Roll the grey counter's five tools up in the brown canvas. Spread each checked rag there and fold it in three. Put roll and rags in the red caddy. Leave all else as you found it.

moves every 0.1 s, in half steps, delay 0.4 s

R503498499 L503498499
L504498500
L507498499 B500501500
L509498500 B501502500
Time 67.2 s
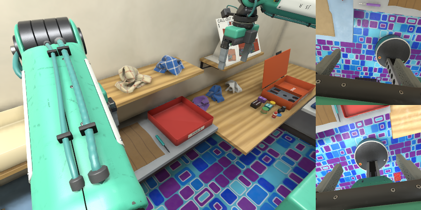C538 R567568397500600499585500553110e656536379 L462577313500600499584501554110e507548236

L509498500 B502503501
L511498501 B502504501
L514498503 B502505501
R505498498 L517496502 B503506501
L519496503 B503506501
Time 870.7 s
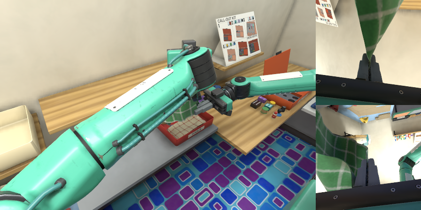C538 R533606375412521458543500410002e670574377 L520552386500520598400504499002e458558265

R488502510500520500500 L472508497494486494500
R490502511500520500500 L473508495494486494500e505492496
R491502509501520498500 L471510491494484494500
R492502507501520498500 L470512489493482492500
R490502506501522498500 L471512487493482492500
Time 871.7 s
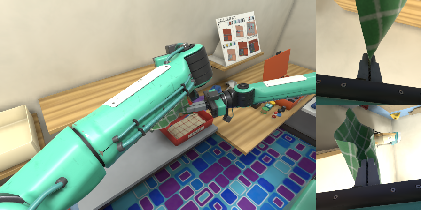C538 R527608381403524494506501400002e671573377 L505558384475532591406515469002e460555263

R496500503502524492500e485506512 L475520478494480490500
R496500500504524493500 L475522478495480484500
R496502500505522491500e477496510 L476522476494480477500
R496502498507510483500e479476498 L476522476495480475500
R497502496508496477500e483458480 L477522474495478475500
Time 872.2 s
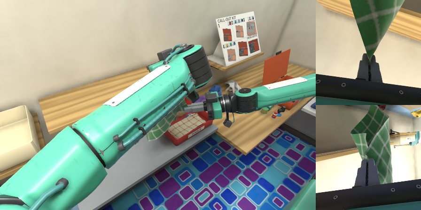C538 R526609383405528514486502401002e669575378 L498562380463539584414519453002e460554262

R500500496510488476500e485450469 L478524473495478475500
R499500497510488476500e483454473 L481526472497480476500
R497500496509488475500e479468484 L483528473497480476500
R497502496509488475500e480488499 L480528474496478473500
R498502495510488476500e482504513 L482528475496478473500
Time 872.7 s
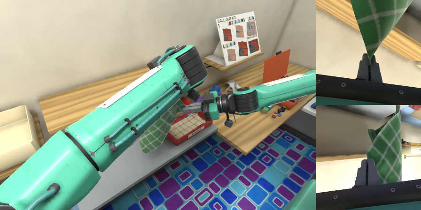C538 R525610383412540524479511403002e665570378 L492569374458552574431534437002e459555261

R498502495510488476500e479514523 L484528474495478475500
R499502493508490477500e477518526 L485528472495478475500
R499502493508490477500e475516525 L485530472495478475500
R497500492509488478500 L485530472495480475500
R497500492509488478500 L484530474495480475500
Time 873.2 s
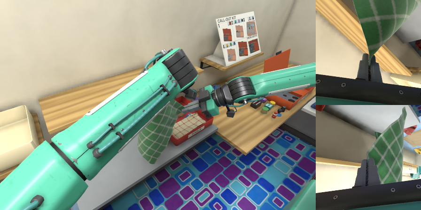C538 R524611383420558519494523403002e661564375 L487577368458564564455546424002e455558259

R497500494509490478500 L486530475495478479500
R497502494509490478500 L489530474495476484500e496504495
R497500494507490479500 L490530477495476488500e498502495
R497500492507490479500 L490528477495478488500e496504498
R497500494509490480500 L490530477495478488500
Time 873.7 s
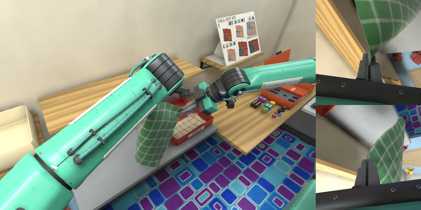C538 R524611382434574517512532406002e653565379 L482587360463577552486551415002e450562256

R495500493509490480500 L490530477495478488500
R495502493508490481500 L491528479495478488500
R495500493508490481500 L492528480495478488500
R495500493508490481500 L493528483494480490500
R494500494508492481500 L493526483494480490500
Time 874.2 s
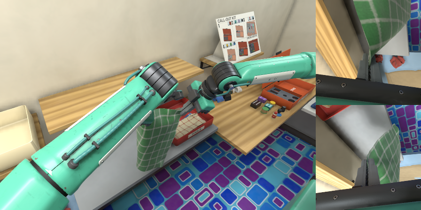C538 R522612380449584516528535410002e643561378 L479596354462583540511547412002e449563255

R496500495508492481500 L495524484495480488500
R495500493507492483500 L495522484497480489500
R494498494506492485500e464486490 L494522486496482491500
R496498495507492483500 L496520486496482491500
R496498495506492485500 L497518489496482491500e498504504
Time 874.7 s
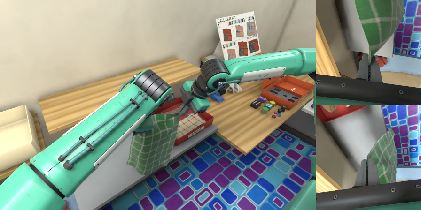C538 R521613379463591519542534416002e634557377 L476604350465589529533541415002e447565255

R496500495505494487500 L496516491496484491500e499502502
R497500496506494489500 L497514492497486492500
R497498496506494489500 L497512492497486494500
R497498496 L498506495497492496500
hold
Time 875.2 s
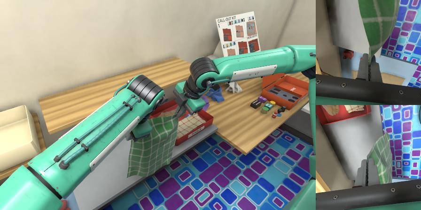C538 R519613378474594521552532421002e627554375 L475609347468593521549535420002e447566255

R503498499
hold
hold
hold
R503500499 L503498499
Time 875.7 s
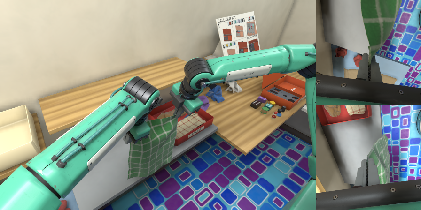C538 R518613378479595523557531424002e622553373 L474612346471594516556531423002e446567255

L504498500
hold
hold
hold
hold
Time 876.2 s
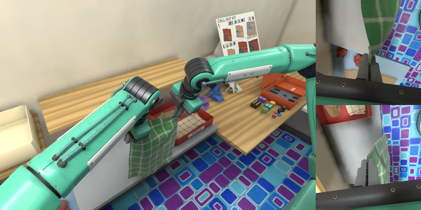C538 R518613378479595523556531424002e623553373 L474612346471594517556531423002e446567255

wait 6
R500502500 L500502500502498501500
R498510504504500502500 L498510504
R493526512506500506500 L492528511504500505500
R487544520507498508500 L484544517509500509500
R482558529510498512500 L481558524510498512500
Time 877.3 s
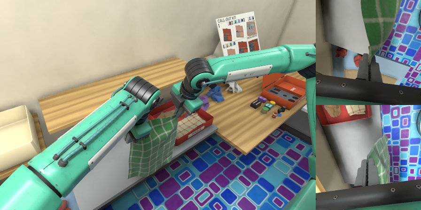C538 R518613378479595523556531424002e623553373 L474612346470594517556531423002e446567256

R479566532511500513500e487516516 L476566528510496515500e495518522
R478572533513498514500e481516515 L474572532512496515500e496520525
R477572535513498514500e477520517 L474574532513498514500e493526526
R474570536513498514500 L473572533513498514500e493530530
R473568538513498514500e472540532 L471568537513498514500e495530531
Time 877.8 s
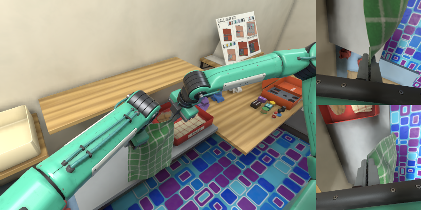C538 R514624384472591529554540426002e621556376 L470623351463590522555540426002e444571258

R471564541512500511500e471556541 L470566540512500511500e494532533
R469562545512500511500e467556537 L469562542513500509500
R467562546512500511500e470568540 L468562544513500509500
R467562546513500509500e468570540 L465562545513500509500
R468560548513500509500 L467560546511500508500
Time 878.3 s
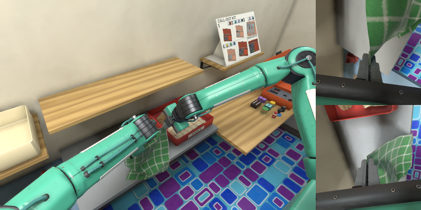C538 R506646396460583540549556433002e614566384 L461645363451581532549556433002e443579267

R468554544511500508500e470564527 L468556544510500507500
R471548541e476570528 L470550540506500506500
R474542541e475558521 L471542537
R474538536498500499500e472542510 L474538536500500500500
R475536534496500498500e469532504 L475536534497500496500
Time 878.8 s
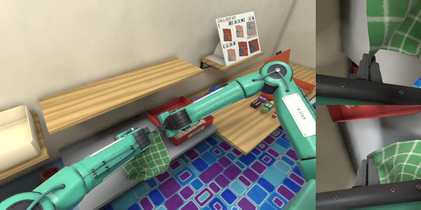C538 R497664409454574549544567440002e605582393 L452663376445573540545566440002e442589276

R476534533495500497500 L476532533496500495500
R476530533495500497500 L476530533496500495500
R479530532493500496500 L477530531496500495500
R480526530492500494500 L480528530494500494500
R481522524492500494500 L482522526489500494500
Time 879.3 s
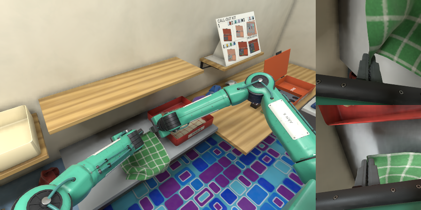C538 R489676419455576547545565438002e598594396 L444674386446575539545565439002e443598284

R484516521490500493500 L483516523490500493500
R487512520489500492500 L488512519489502492500
R488512519487500491500 L487510516487500491500e519518528
R488512519487500491500 L488512519488500489500
R486512518487500491500 L488512519487500491500
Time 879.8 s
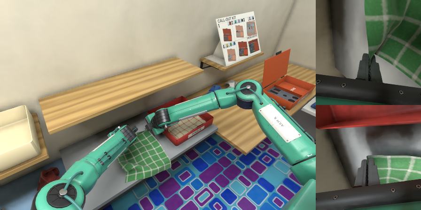C538 R483683427459581541548558434002e592600396 L438681394450580533549558434002e445604290

R486510518487500491500 L487512516487500491500
R487510516487500491500 L489510517489500492500
R491508513489500492500 L490506515490500493500
R493506510492500494500 L492506511492500494500
R497502505495500497500 L494502506495500497500
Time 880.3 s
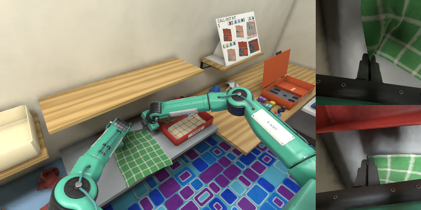C538 R479687433468590529553543427002e583610394 L434686400459589521554542427002e450611298

R499500502498500499500 L499500502496500498500
hold
hold
hold
L499498497
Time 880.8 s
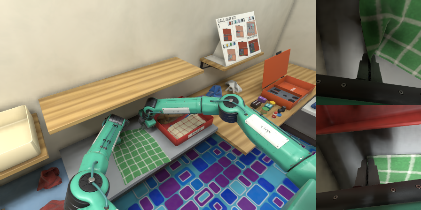C538 R477689436473594522555534424002e577615392 L432688403464592515556534425002e455616303

R501498498
R498498499 L496498498502500501500
R496498500502500501500 L494498499
R491498500504500502500 L491498500504502502500
R490498502504500502500 L490498502
R487498502504500502500 L489498503503500504500
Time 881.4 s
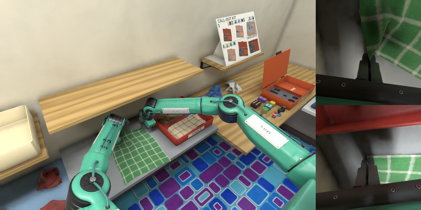C538 R477689436473594523555534424002e577616392 L431688403464592515556534425002e455616303

R487498502503500504500 L489500503503500504500
R489498503504500505500 L488500501504500502500
R489498503505500503500 L487498500505500503500
R488498501504500502500 L487498502
R490498502504500502500 L488498501503500504500
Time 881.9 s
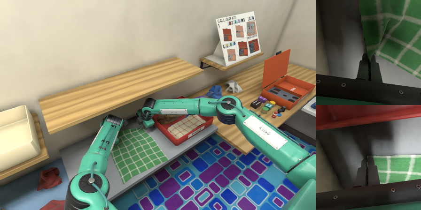C538 R474689437472593525555537425002e575617391 L428688404462591517555537425002e454617303

R493500501504500502500 L493500501
R496500500 L496498500502500501500
R497498501502500501500 L497498501502500501500
L498498499
hold
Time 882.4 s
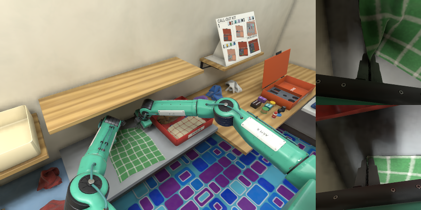C538 R470689438469591528554541426002e572618389 L425688405460589520554541426002e454618303

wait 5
R504496497
hold
hold
R502498496
hold
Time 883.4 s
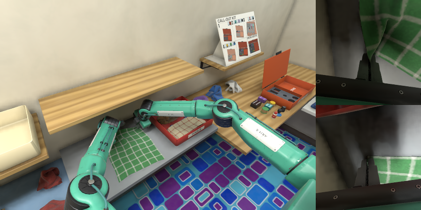C538 R469690439469590529554542427002e571618389 L423688406459589521553542427002e454618303

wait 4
R504496497502500501500 L502494496502500501500
R506492494504502502500 L505492496503500504500
R510486489505504503500 L506484494505502507500e498486499
R513480484508504506500 L508476493509504509500
R516472479513506509500 L511466488512504511500
R520468475516506508500 L517466482516502513500
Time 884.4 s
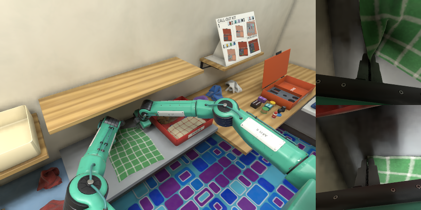C538 R469689439468590530554543427002e571618389 L424688405458588522553543427002e453618302

R523468469518504509500 L519464476518502514500
R524470467517504511500 L521468473516502513500
R525472466517502511500e532474508 L523472469517500511500
R526474464517500511500 L522480467515500510500e487474473
R527484462513500509500 L522490467511500508500
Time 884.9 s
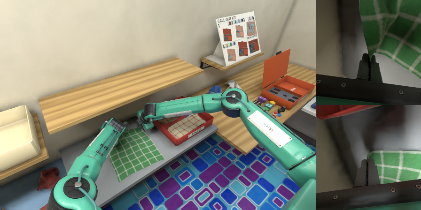C538 R473683433464584541547554430002e578607391 L426681402450580533546556431002e449609296

R524492463510500507500 L520500467506500506500
R523506465507500504500 L520512467504500502500
R521512468504500502500 L520516467502500501500
R521516468 L518518471
R520520470502500501500 L516518474502500501500
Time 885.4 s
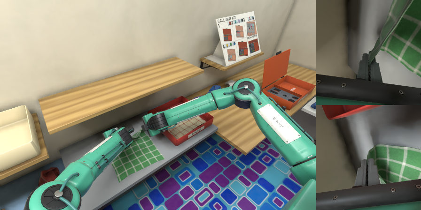C538 R480677424457573553540568439002e588597393 L433676394443570543539569440002e444601287

R517520473 L514518478
R514520478 L513518480e499506502
R512518481 L510518481
R512520481 L511516483
R511518483e496506500 L508516484
